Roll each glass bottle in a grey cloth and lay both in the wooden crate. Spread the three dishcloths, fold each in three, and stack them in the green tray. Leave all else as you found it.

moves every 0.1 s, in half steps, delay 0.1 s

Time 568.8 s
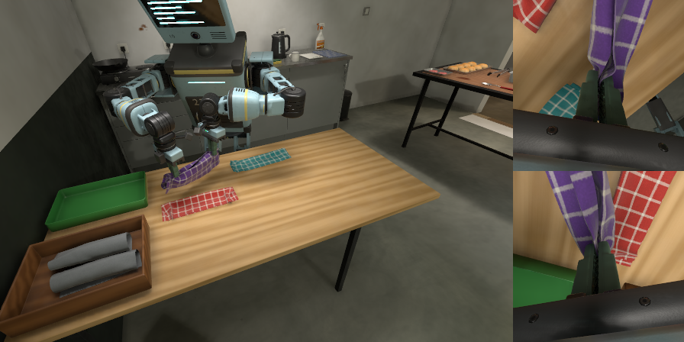C536 R417640436498600509574507433003e368584485 L447639470492600500426494567004e535587477

B536467421
B535468423
B534470427
B531472432
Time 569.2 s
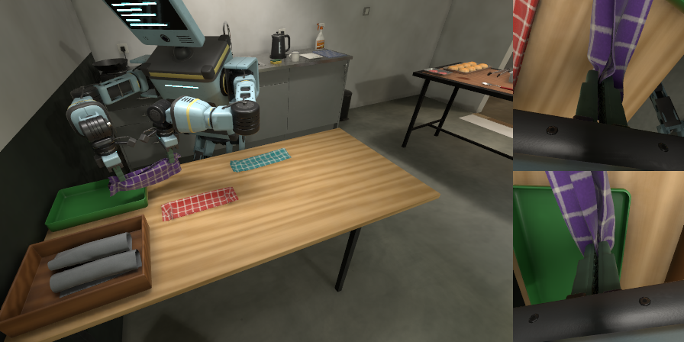C536 R369640434500600509557507418003e332584494 L406639459492600502444494582004e492587446

B529474437
B526477444
B522481453
B518485461
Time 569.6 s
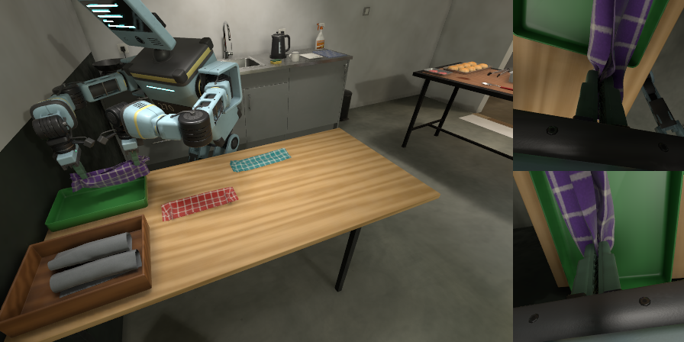C536 R332640440502600509541507409003e305584506 L373639458493600504459494591004e453587428

B514489471
B509492481
B504496491
hold
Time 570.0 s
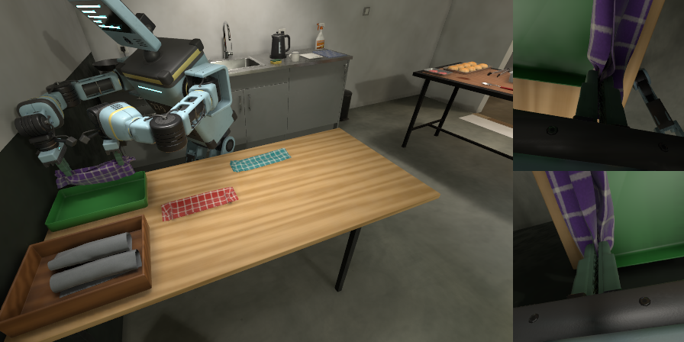C536 R316640445503600509534507406003e293584514 L359640460493600504467494594004e433587423

hold
hold
hold
hold
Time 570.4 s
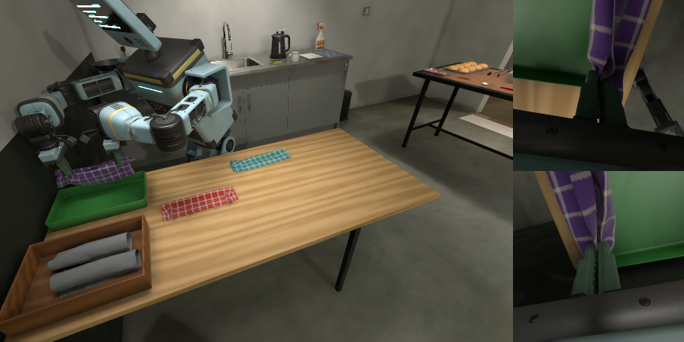C536 R317640445503600509533507406003e293584514 L360639460493600504467494594004e433587423

hold
hold
hold
R496510499498498500500 L496512499
R495522497 L492524500498498500500
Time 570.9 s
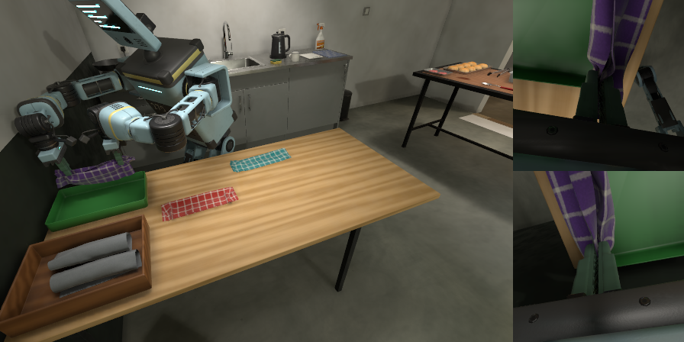C536 R317640445503600509534507406003e293584514 L359640460493600504467494594004e433587423

R493528496498498500500 L491528502498496500500
R493526496496498499500 L492526500498496500500
R493526496496498499500 L492528498498498500500
R493526496496496499500 L494528501499498498500
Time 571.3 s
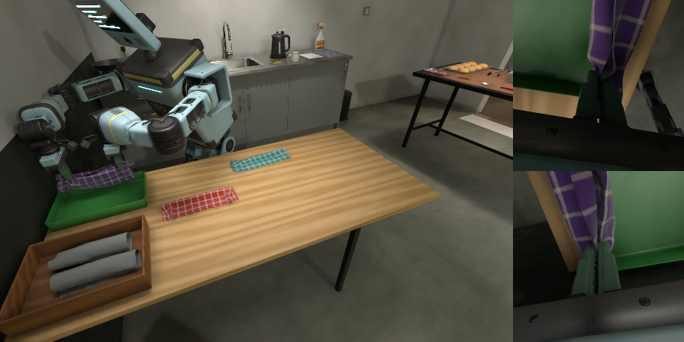C536 R315646444503600507535505407003e292587515 L357645460493600503464495593004e431590423

R495528497496498499500 L496530499497498497500
R499528496496500499500 L499530498496500499500
R501530494496500499500 L501530496496502499500
R501530494496500499500 L501530494496500499500
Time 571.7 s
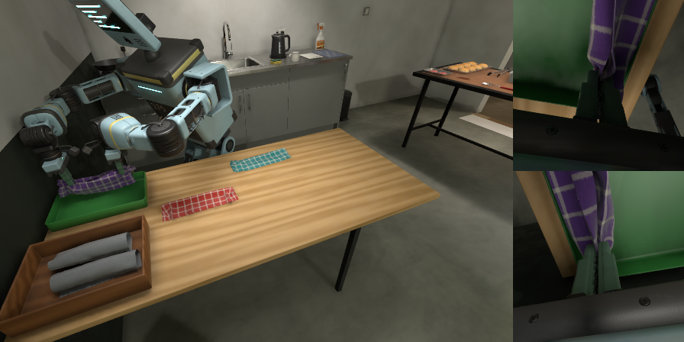C536 R314652443504600504537502407003e292590515 L357652459494600500463498593004e429593424

R502528492496500499500 L504530493496500499500
R505528489496500499500 L505528489
R506526485496500499500 L506524485496500499500
R506524485496500499500 L508524485
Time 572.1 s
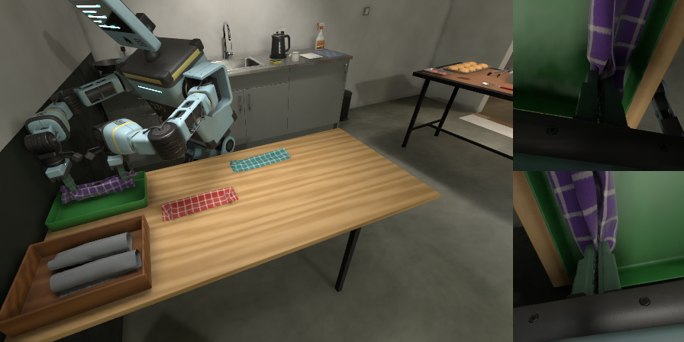C536 R315658441505600502537500407003e293593515 L357658457495600498463500593004e429596424

R506522485496500499500 L508522485496500499500
R506520485 L506520485
R506518483498500500500 L506518483499502498500
R507518481496500499500 L508518483499502498500
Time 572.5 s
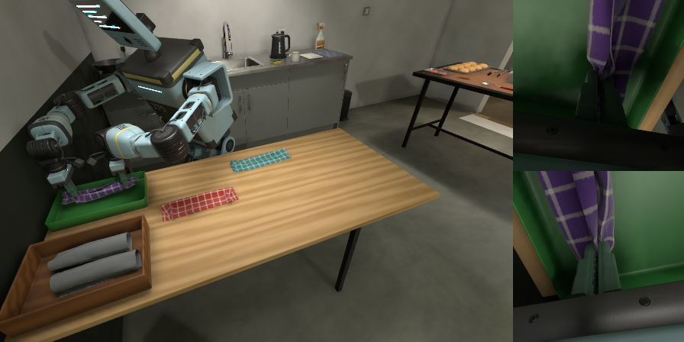C536 R317663437506600500537497407003e297597512 L359663454496600496463502593004e431598424

R507518481 L509518481496500499500
R507516481 L509518481
R509516480496500499500 L509516480496500499500
R508514477 L509514478
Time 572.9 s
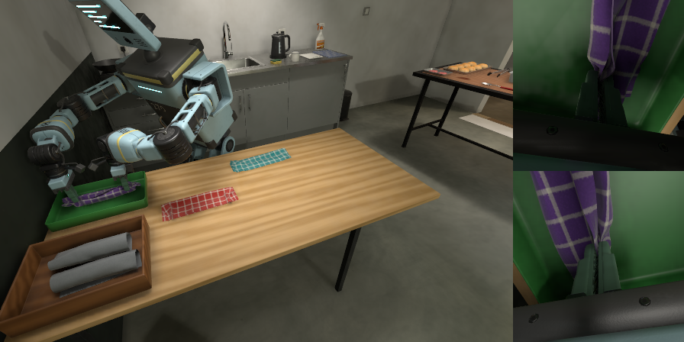C536 R318666434506600498537496407003e300598510 L360667450496600494463504593004e433599424

R508514477496500499500 L508514477497500497500
R508512477496500499500 L509514478
R506510485 L506508485
hold
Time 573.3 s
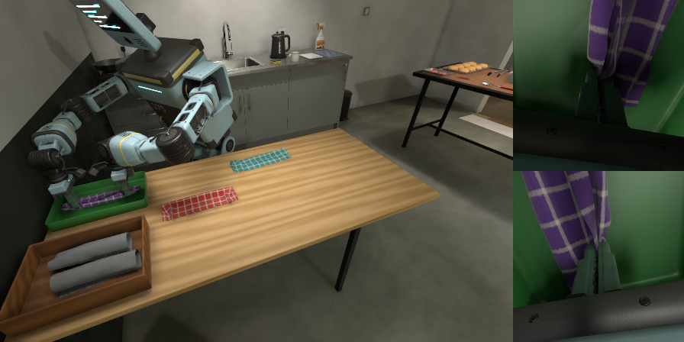C536 R320669429508600496537493407003e306600507 L362669445498600492463506593004e435600424

L500502500
hold
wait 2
R501500496498500500512 L501500496498500500510
R502500492500500500523 L504500491498500500521e503490497
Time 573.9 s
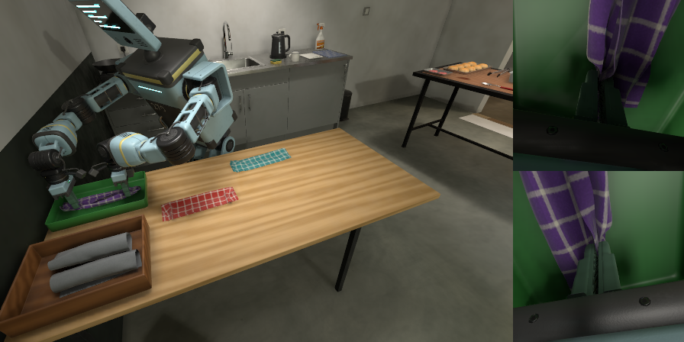C536 R320669429507600495537493407003e306600507 L362669445498600492463507593004e435600424

R503502488 L505500489500500500500
R505500487500500500517 L503498488500500500516
R505498489 L503498488
R504498491500500500511 L505500489500500500511
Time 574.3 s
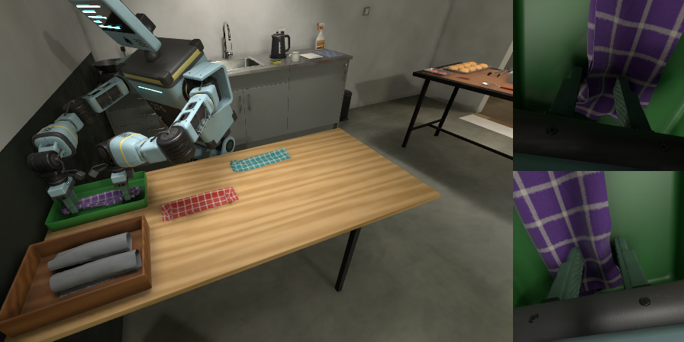C536 R321669426508600495537493407037e309600505 L363669443498600491463507593037e436599423

R504500491 L505500489
R504500491 L504500491
R504500493 L501500494
hold
